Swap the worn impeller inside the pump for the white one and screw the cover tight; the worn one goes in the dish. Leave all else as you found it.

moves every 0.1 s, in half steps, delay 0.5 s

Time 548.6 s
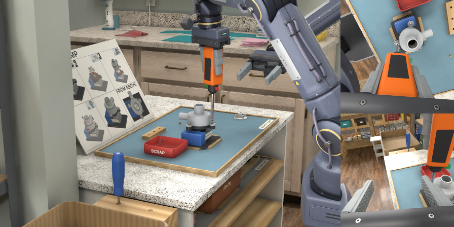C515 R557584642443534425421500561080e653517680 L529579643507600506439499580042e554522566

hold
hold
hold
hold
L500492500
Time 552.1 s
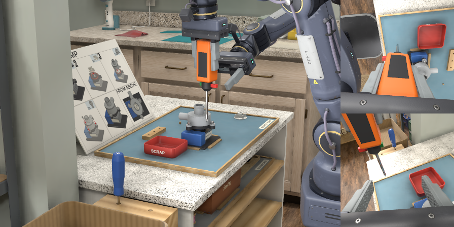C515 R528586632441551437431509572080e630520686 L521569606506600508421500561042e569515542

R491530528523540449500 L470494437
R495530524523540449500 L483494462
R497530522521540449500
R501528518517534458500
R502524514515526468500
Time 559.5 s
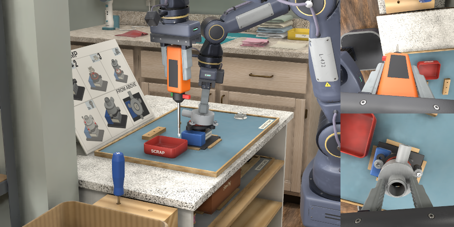C515 R523607647489599503509498600033e603520653 L504567572506600508421500561042e572516536

R492468502496500486500
R488464504496500484500
R490470506496500486500
R496480504
hold
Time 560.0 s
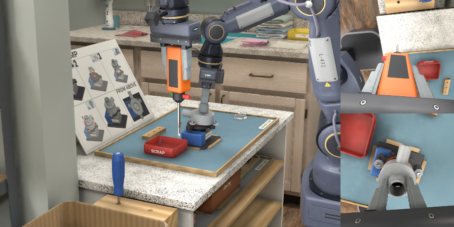C515 R523607647489599503509498600029e603520653 L504567572506600508421500561042e572516536

hold
hold
R519500529
R538500561
R550498585
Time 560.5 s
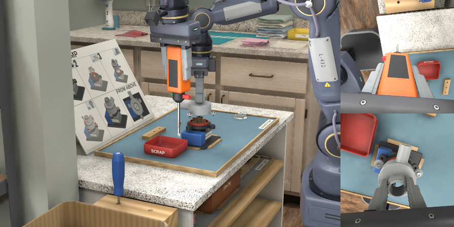C515 R520600648500600500509500600029e597523654 L504567572506600508421500561042e572516536

R557498590500500498500
R554506586
R550516577
R538536557
R525558537
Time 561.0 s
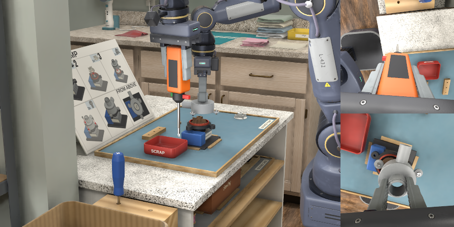C515 R524600654500600500509500600029e600522657 L504567572506600508421500561042e572516536

R511576518
R504584506
R502566500
R502540498
R504518500
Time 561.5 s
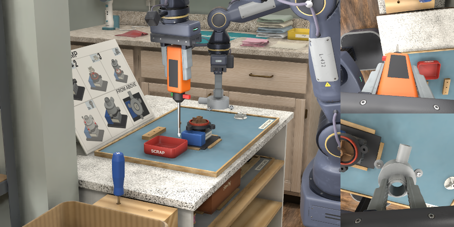C515 R537604675500600500509500600029e610519666 L504567572506600508421500561042e572516536

hold
hold
hold
R502500500500500500521
hold
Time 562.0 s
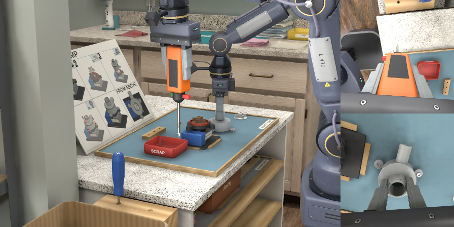C515 R538622677501600500509500600029e604522668 L504567572506600508421500561042e572516536

hold
hold
hold
hold
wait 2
R502470500
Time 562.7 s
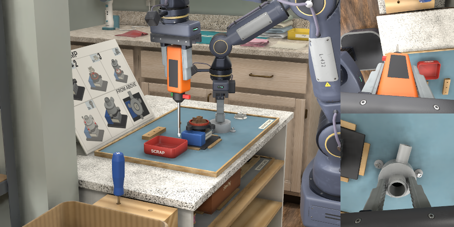C515 R538623677500600500509500600044e604522668 L504567572506600508421500561042e572516536

R500444498
R494438484500494500500
R483450468500488500492
R466466445500478500500
R454480423500468500500
R447492411500464500500
R449496411500464500500
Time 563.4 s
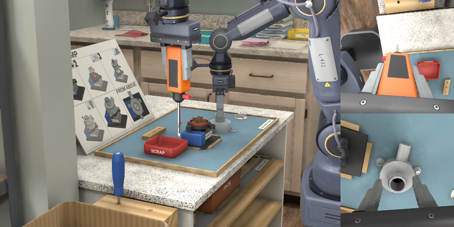C515 R538617676500600500509500600050e606521667 L504567572506600508421500561042e572516536

R456498423500470502500e459520465
R466498441498476502500e467516471
R483500468498486500500
hold
hold
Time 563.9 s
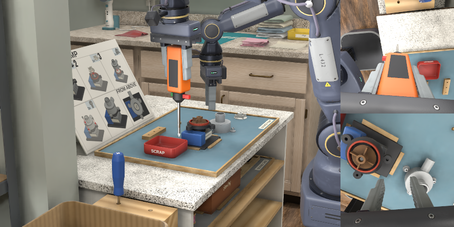C515 R528609661501600500487500599042e601522662 L504567572506600508421500561042e572516536

hold
R502512502500506502500
R502524502500510502500
R504528500
R504522500
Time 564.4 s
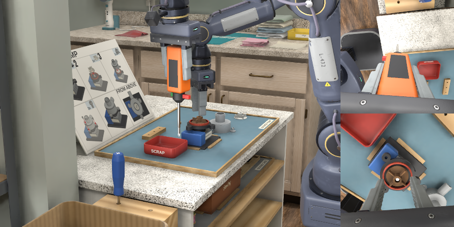C515 R520609648501600500469500595042e594526656 L504567572506600508421500561042e572516536

R502512500
hold
hold
R504498502500500500460
R504498502500500500460
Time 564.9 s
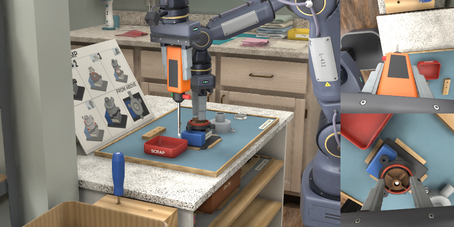C515 R520613648500600500473500596042e593526656 L504567572506600508421500561042e572516536

R502498502500500500460
R502498500
R502498500500500500471
hold
hold
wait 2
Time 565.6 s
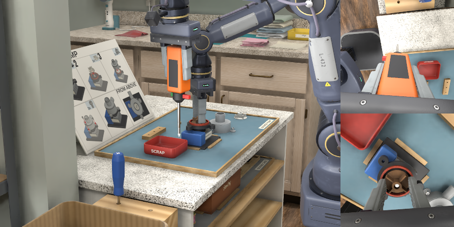C515 R520615648500600500473500596029e593527656 L504567572506600508421500561042e572516536

hold
R502480500
R500462498
R490460488
R473474475
R453486457
R436494442
R430500436
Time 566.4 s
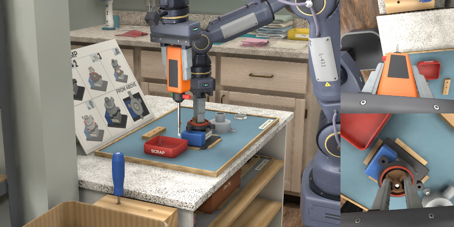C515 R520614648500600500473500596022e593527656 L504567572506600508421500561042e572516536

R434508440
R445524450
R457538459
R475546477
R492544490
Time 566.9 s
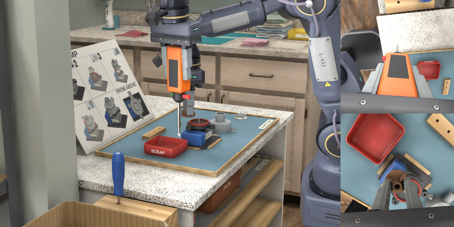C515 R508608638501600500473500596022e582535648 L504567572506600508421500561042e572516536

R500528498
R502508500
hold
hold
R502520500
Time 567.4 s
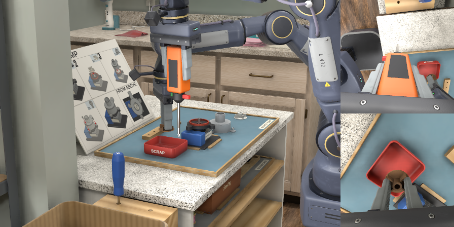C515 R496615627501600500473500596022e573547641 L504567572506600508421500561042e572516536

R502540498
R504550498
R502540500
R502524502
hold
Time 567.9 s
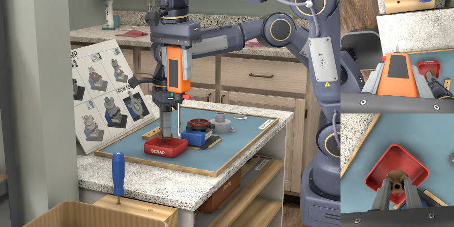C515 R496619627500600500473500596022e572549641 L504567572506600508421500561042e572516535

hold
R504500502500502500520
hold
hold
hold
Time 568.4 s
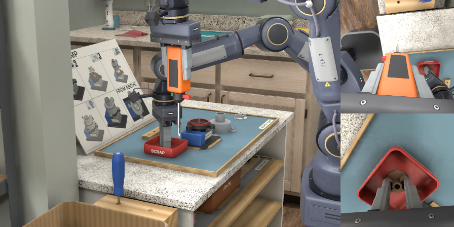C515 R496629626500600500473500596022e570551641 L504567572506600508421500561042e572516536

R502498500
hold
hold
hold
R502462502
R504428506
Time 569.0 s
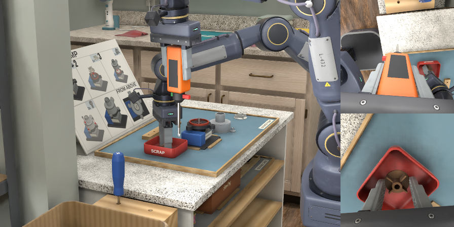C515 R496629627500600500474500597042e571551641 L504567572506600508421500561042e572516536

R514412516
R527420531500504500500
R542442553500512500500
R552468571500520500500
R562484584500522500500
R569492590500522500500
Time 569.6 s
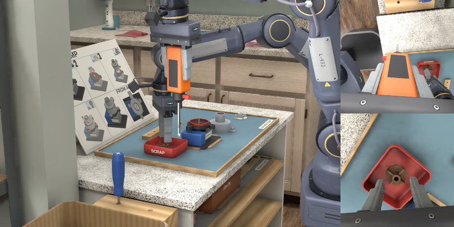C515 R496618628500600500474500597042e573547642 L504567572506600508421500561042e572516535

R571498592500522500500
R569498592500522500500
R567498590500522500500
R569498592500522500500
R569498592500522498500
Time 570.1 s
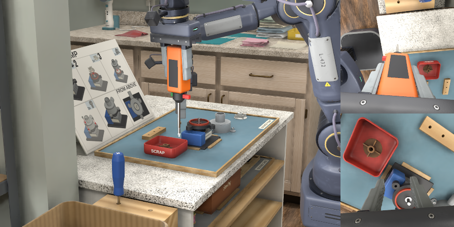C515 R508609644500600500488500599042e583534650 L504567572506600508421500561042e572516536

R569498592500522498500
R567498590500522500500
R569498592500522500500
R567498590500522500500e541490521
R567500590500522500500
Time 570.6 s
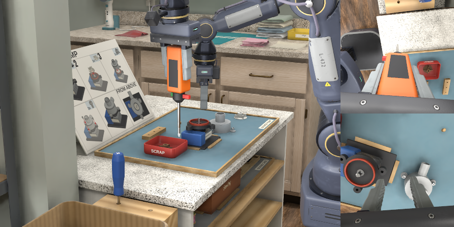C515 R527609668499600500508500600042e599524663 L504567572506600508421500561042e572516536

R567504588502522498500
R562512584502522498500
R552532569500518500500
R539550549500512500500
R525562529
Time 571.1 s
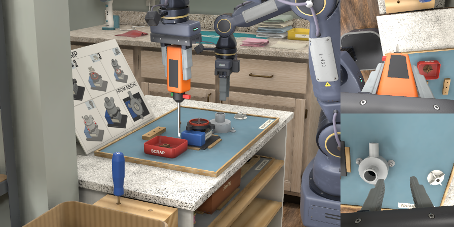C515 R544609692499600499529501596042e612519671 L504567572506600508421500561042e572516536

R512560514
R504536504
hold
hold
hold
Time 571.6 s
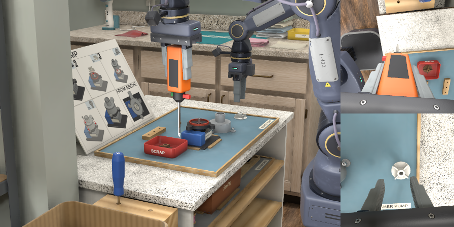C515 R558618710500600500543500590042e618519677 L504567572506600508421500561042e572516536

hold
hold
R500498498
hold
hold
hold
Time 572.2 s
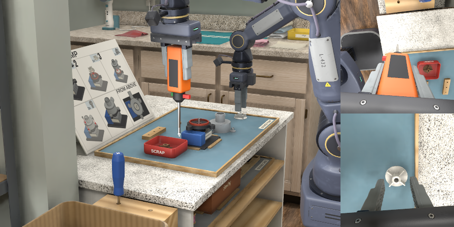C515 R558624711500600500543500590042e615521679 L504567572506600508421500561042e572516536

R502514498
R502526498
R502530500
R502522500
R502514500
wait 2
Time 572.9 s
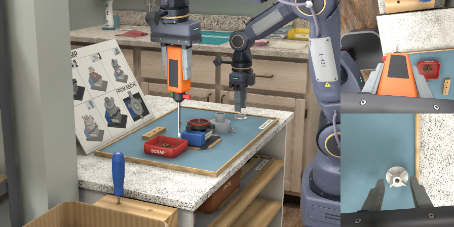C515 R558626711500600500543500590042e613522679 L504567572506600508421500561042e572516536

R502498500500500500460
R502498500500500500460
R502498498500500502460
hold
R502498500500500500468
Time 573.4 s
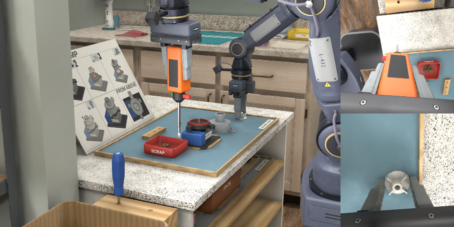C515 R558630711500600500543500590042e611523680 L504567572506600508421500561042e572516536

hold
hold
hold
hold
hold
R502466500
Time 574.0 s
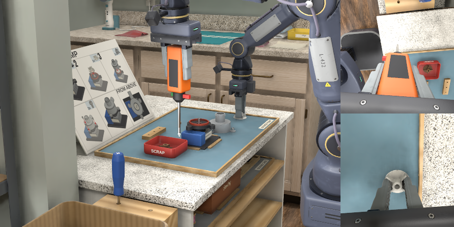C515 R558630711500600500543500590022e612523680 L504567572506600508421500561042e572516536

R502434498
R496416488
R487414476
R479432459
R470456443
R458478427
R452494417
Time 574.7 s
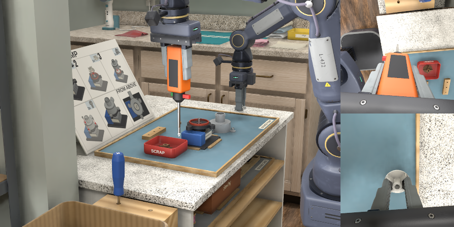C515 R558621711499600500543500590022e615521678 L504567572506600508421500561042e572516536

R447502411
R447502409
R449500407
R449502407
R449502411
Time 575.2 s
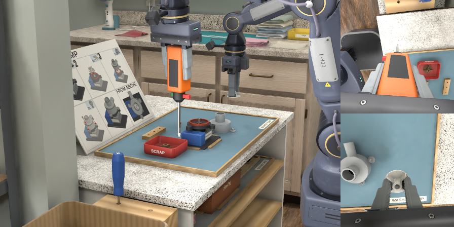C515 R549608696500600500543500590022e618518673 L504567572506600508421500561042e572516536

R447502409e453514453
R447502407
R452502413
R460502427
R470500445
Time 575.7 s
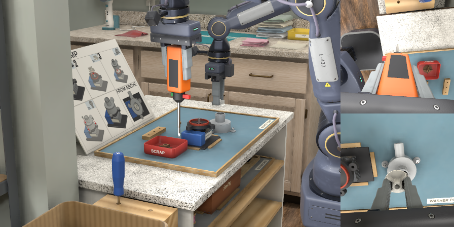C515 R535609672500600500543500590022e608519664 L504567572506600508421500561042e572516536

R485498470
hold
R502498502
hold
hold
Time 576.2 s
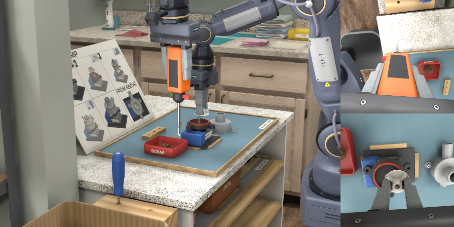C515 R521610650500600500543500590022e596524653 L504567572506600508421500561042e572516536

hold
hold
R504498502
hold
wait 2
R502504502
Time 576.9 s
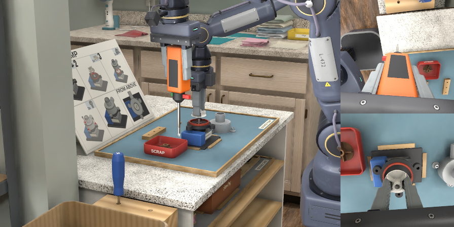C515 R520610648500600500543500590022e594525651 L504567572506600508421500561042e572516536

R502508502
R502512502
R504514500
R504510500
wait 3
R502504502
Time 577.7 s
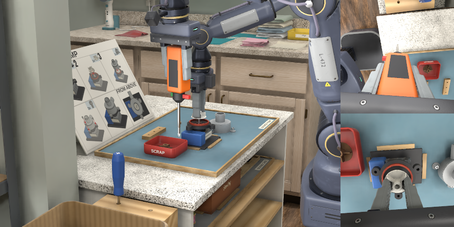C515 R520612648500600500543500590022e594525651 L504567572506600508421500561042e572516536

R502512502
R502514502
R502510502
R502506502
hold
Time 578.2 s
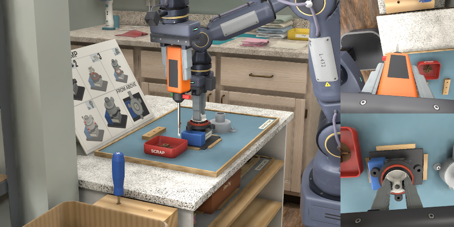C515 R520613648500600500543500590022e593526651 L504567572506600508421500561042e572516536

hold
R502502502500500500520
R502500502
R502498502
hold
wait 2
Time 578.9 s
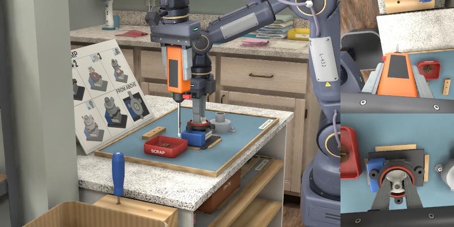C515 R520615648500600500543500590022e593526651 L504567572506600508421500561042e572516536

hold
hold
R504482502
R506466508500496500500
R519466527500488500500
